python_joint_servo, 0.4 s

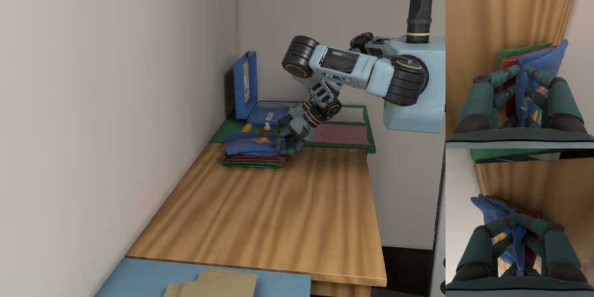R joints 92 56 -121 128 -156 52 86, 486 -144 62, 66 21 -73, -70 -18 -69, 0, tips 19 -7 127, 19 2 126, -19 7 128, -19 -11 130. L joints 104 -6 -125 104 -123 78 136, 454 -27 60, 67 14 -73, 71 18 68, 0, tips 18 10 129, 19 -6 127, -19 -8 128, -19 9 129. Torso joints 650. Base. Camera 15 1545 624, 36 -87 -33, -93 -38 -3
right.servo_j([1.610, 0.973, -2.108, 2.237, -2.724, 0.906, 1.509])
right.gripper.move(0.000)
right.move_thumb(0.019, -0.007, 0.127)
right.move_index(0.019, 0.002, 0.126)
right.move_middle(-0.019, 0.007, 0.128)
right.move_ring(-0.019, -0.011, 0.130)
left.servo_j([1.814, -0.110, -2.179, 1.824, -2.141, 1.358, 2.368])
left.gripper.move(0.000)
left.move_thumb(0.018, 0.010, 0.129)
left.move_index(0.019, -0.006, 0.127)
left.move_middle(-0.019, -0.008, 0.128)
left.move_ring(-0.019, 0.009, 0.129)
torso.move(0.650)
base.move(0.000, 0.000, 0.000)

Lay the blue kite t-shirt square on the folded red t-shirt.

right.servo_j([1.614, 0.973, -2.108, 2.242, -2.709, 0.911, 1.501])
right.move_thumb(0.019, 0.009, 0.119)
right.move_index(0.019, -0.020, 0.111)
right.move_middle(-0.019, -0.022, 0.109)
right.move_ring(-0.019, 0.022, 0.108)
left.servo_j([1.816, -0.108, -2.176, 1.827, -2.137, 1.358, 2.366])
left.gripper.move(0.001)
left.move_thumb(0.019, -0.012, 0.116)
left.move_index(0.019, 0.024, 0.105)
left.move_middle(-0.019, 0.025, 0.104)
left.move_ring(-0.019, -0.026, 0.104)
torso.move(0.649)
